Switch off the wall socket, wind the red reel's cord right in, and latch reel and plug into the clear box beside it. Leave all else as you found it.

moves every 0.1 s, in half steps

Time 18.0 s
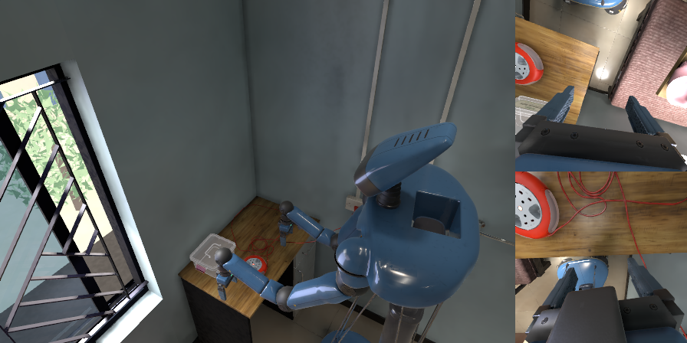C535 R524852588500600500542500591094e587817545 L451836497500600500458500409094e517801459

hold
B501501499
B505503498
L500500500 B510505496
R497500500 B514507494
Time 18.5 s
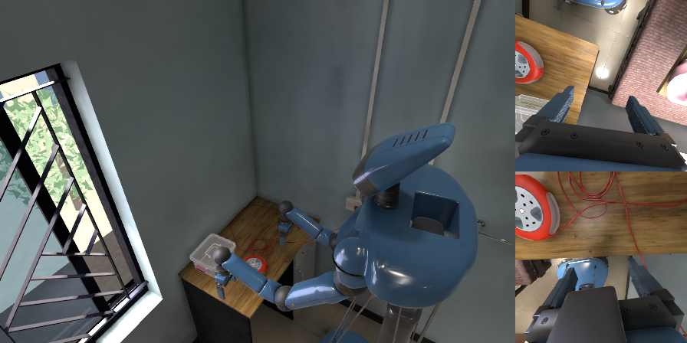C535 R522852589500600500543500590094e585817545 L448836498500600500457500410094e515801459

B518510492
B523512491
B526514489
B529515488
B531516487
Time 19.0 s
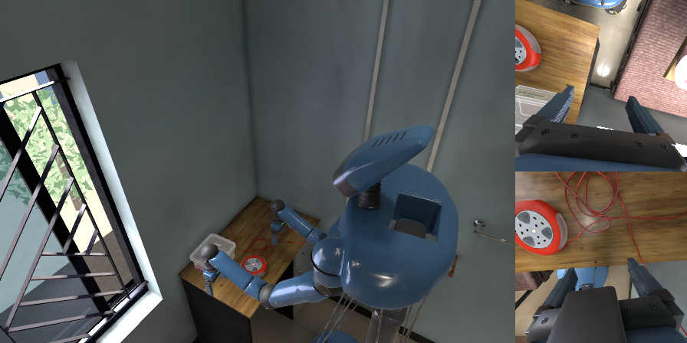C535 R511852592500600500547500588094e574817546 L434836504500600500453500412094e500801462

B532516487
B532517486
B533517486
B533517486
B531516487
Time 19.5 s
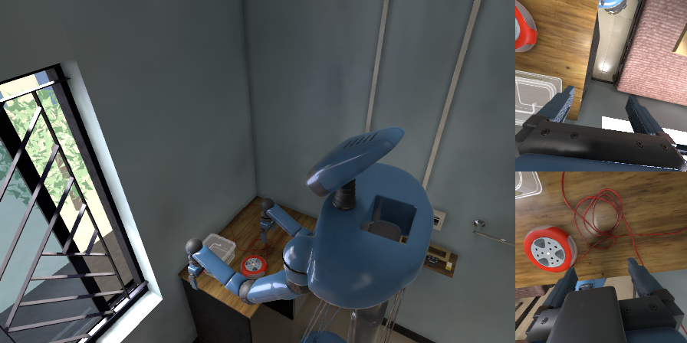C535 R498852596500600500551500586094e558817547 L415836513500600500449500414094e480801468

B528515488
B526513489
B523512490
B519510491
B515508493
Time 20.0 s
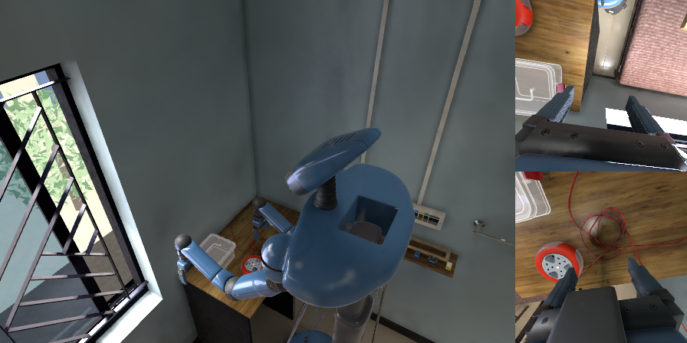C535 R488852600500600500555500584094e546817548 L403837520500600500445500416094e464801472

B511506495
B506503498
hold
hold
hold
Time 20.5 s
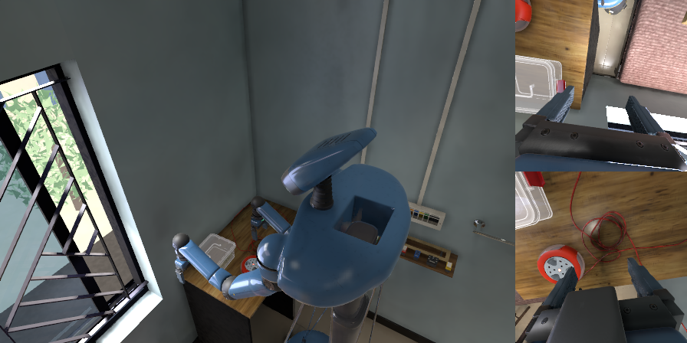C535 R487852601500600500555500584094e543817549 L401836521500600500445500417094e461801474

hold
hold
hold
R523494511501508502500 L518508512504494495500
R548488522505518504500 L542516524507486490500
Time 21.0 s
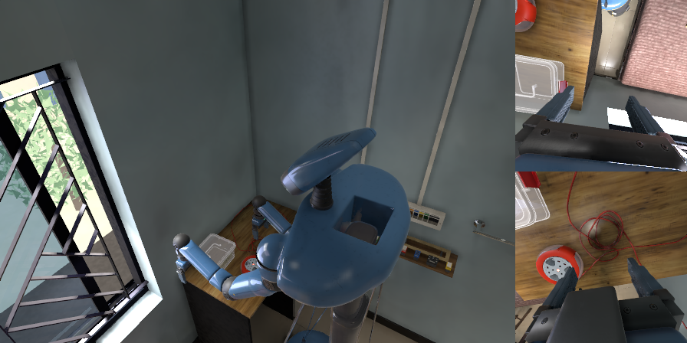C535 R490851602499600501559500581094e544817549 L403838522503600502448503415094e461801473

R570484533506526505500 L562522535511478487500
R585480540509532506500 L571526540511474485500
R592478540509534506500 L573528544512472482500
R593478537509534506500 L570530543509472479500
R593480534511534505500 L568528540508474477500
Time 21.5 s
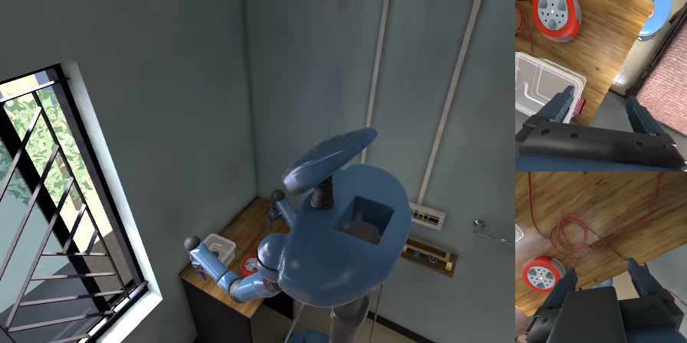C535 R513846612495599510580498560094e554820546 L422845534517598513472518406094e468806473

R594480531511534505500 L565526539506474478500
R597478526511534505500 L566526537504472478500
R600476522511532502500 L566526537504472478500
R600476519511534502500 L563524536503474476500
R599476515511534502500 L563524536501474474500
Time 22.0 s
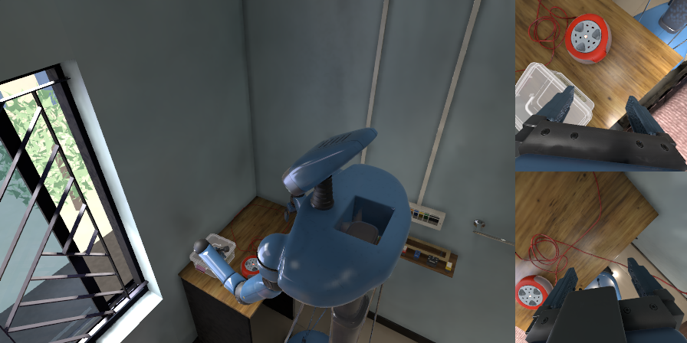C535 R540840619496598522595497531094e562822540 L440853544533591523502524403094e474809473

R600476509511534502500 L559522534500474476500
R601476507513534501500 L559522534498474477500
R600476502512534499500 L556520534497476475500
R600474499510534500500 L558520532496476474500
R600474495510534500500 L555520532494476475500
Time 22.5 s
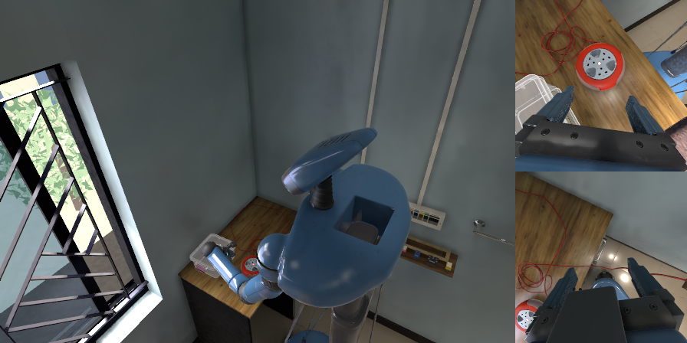C535 R568833620503595532600498499094e567823535 L456859553548583530530516406094e478810474

R599476491512534499500 L554520530493476476500
R598474489513534498500 L552520532493476476500
R597474485512534496500 L550518528493478476500
R595474478510534497500 L541514522493482480500
R593474475510534497500 L529510516495488486500
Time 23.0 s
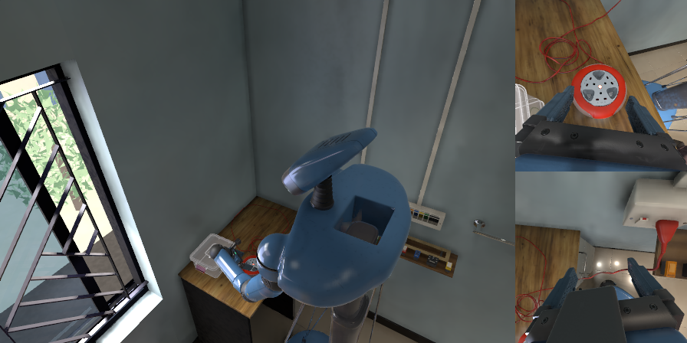C535 R594826615515591540594499467094e568823532 L469864561558574534550501413094e480810476

R592472474512534496500 L516504508
R586474473512532496500
R569478475508526497500
R549484482505518497500
R526492491503510498500
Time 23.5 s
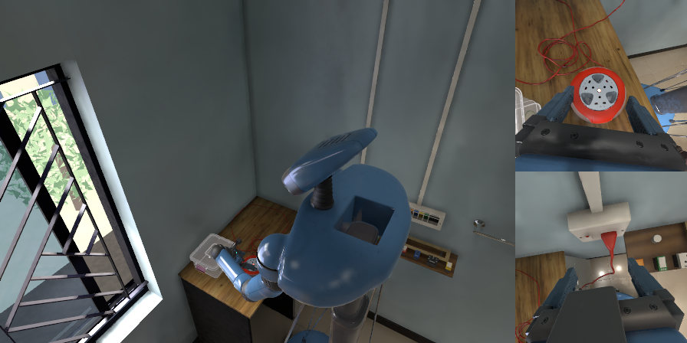C535 R613820609527587542584500446094e570823532 L470864562559573535551500414094e480809476

R508498497
hold
hold
R518514502500500500486 L500500500
R537528508
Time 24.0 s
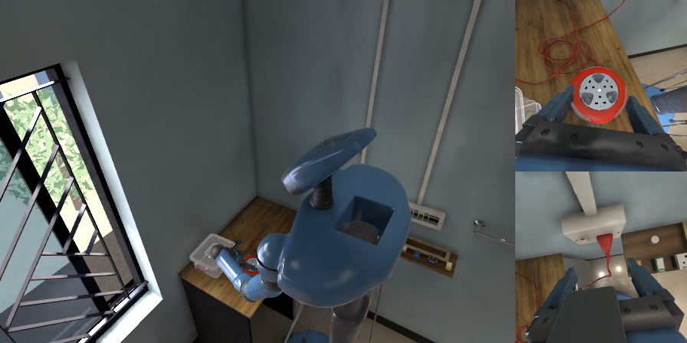C535 R616822609527587542584500445094e570823532 L470864562559573535551500414094e480809476

R547528521
R548522532
R539512534
R525504531
R517498527
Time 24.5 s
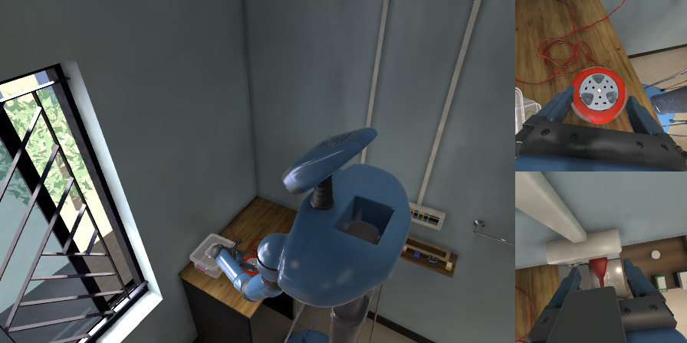C535 R626827617527587542584500445080e574822538 L470864562559573534551500414094e480809476

R511498519
R509498513
hold
hold
hold
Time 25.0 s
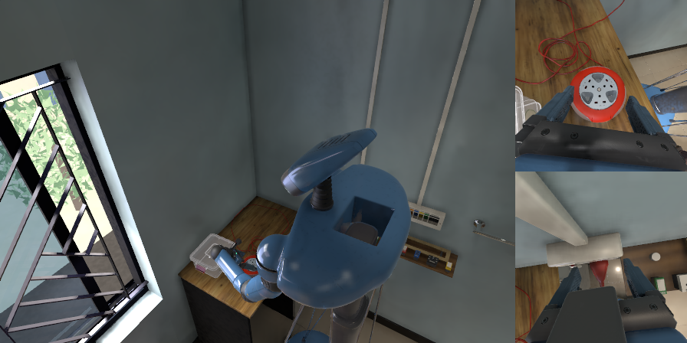C535 R626826618526587541585500447080e575822540 L470864561559573535551500414094e480809476

R486488498503504498514 L502522503500498500500
R461478484 L502542503
R429480470500504503500 L501544502
R408482465500502507500 L500536500
R396498471498502514500 L499530498
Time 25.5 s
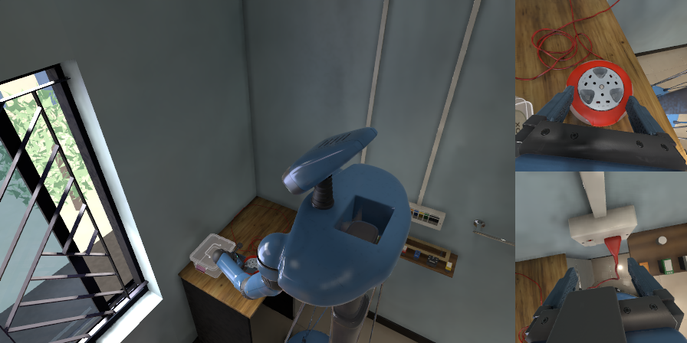C535 R610822612525588541583502445094e571823534 L470874562559573535551500414094e479808478

R392516479497504520500 L499522498
R391528489496504522500 L500518500
R392530494496502525500 L502524499
R388532494496502525500
R385532494495502523500
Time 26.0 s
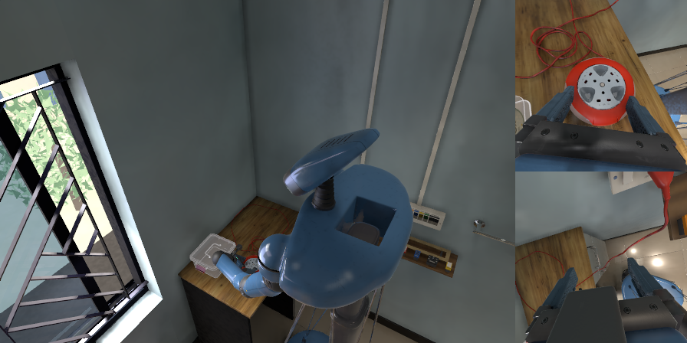C535 R581829609507592538579518442094e567823525 L470875562559572536551500414094e478806480

R383532495495502523500 L502526499498500501500
R385530494493502525500
R387532493490504524500
R387532493490504524500
R388532492489504525500
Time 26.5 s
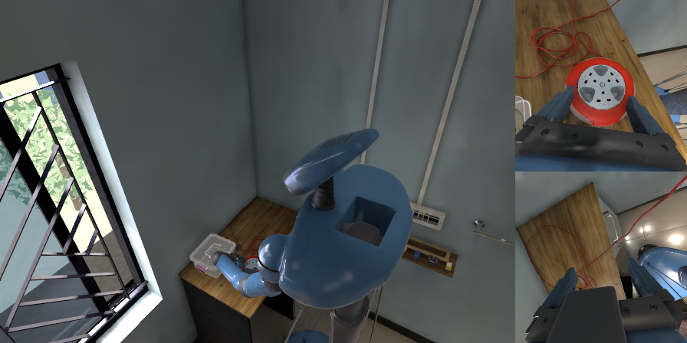C535 R551837606488594531572530437094e568823520 L470875562560572536551500414094e478806480

R389532489484504526500
R390532488481504526500
R395532487480504524500
R398532485479504525500
R400530481476504525500
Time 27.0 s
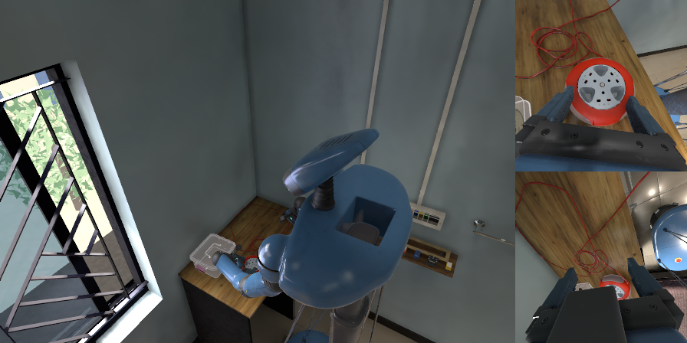C535 R523845601468593516562533429094e568823523 L470875562560572536551500414094e478807480

R402530479473504527500
R406530479471504525500
R410530478470504524500
R413528479470504524500
R414526480469504525500
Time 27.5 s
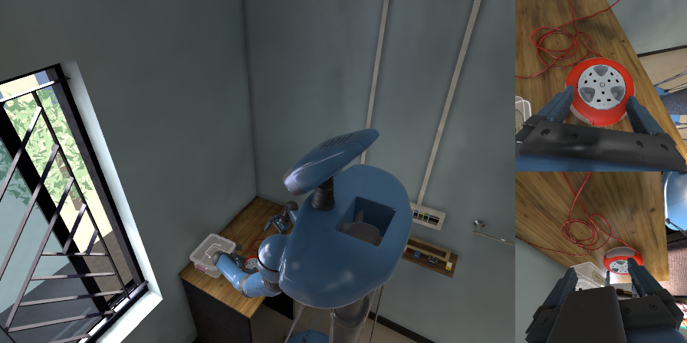C535 R500853594448585494552525418094e566823529 L470875562560572536551500414094e478807480

R414526480469504525500
R416526479470504524500
R418528478472504523500
R424542473476504517500
R435554468482504513500
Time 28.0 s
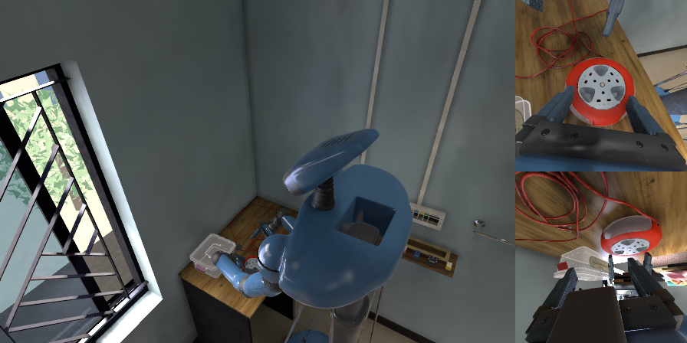C535 R479861586433570476546513412094e562823534 L470875562560572536551500414094e478807480

R455554468490502507500
R474546474
R487528489
R494512499
hold
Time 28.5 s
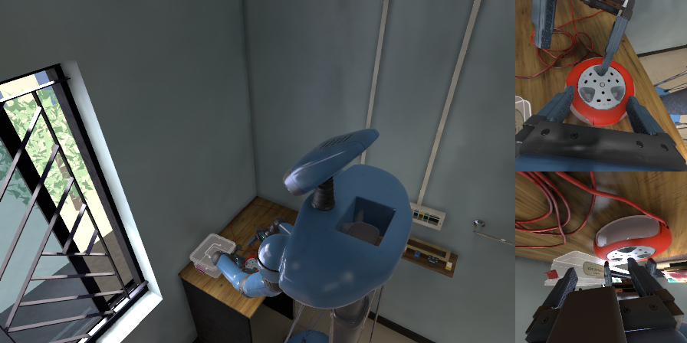C535 R474869581431568475545512411094e562823533 L470875562560572536551500414094e478806480

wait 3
R496504505
R496506508
R494506509498500501500
R495504506
hold
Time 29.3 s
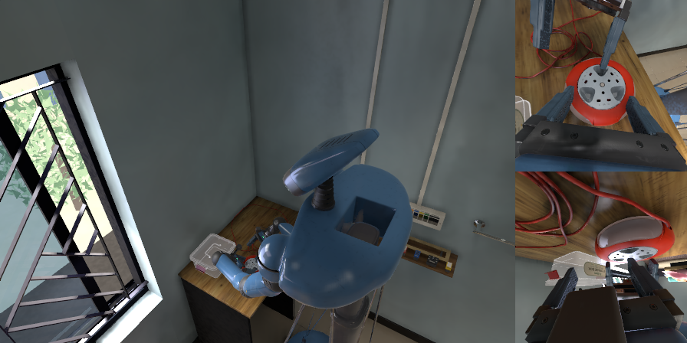C535 R474869582431568474545512411094e562823534 L470875562560572536551500414094e478807480

hold
R497514502
R497524502
R497528502
R498524501
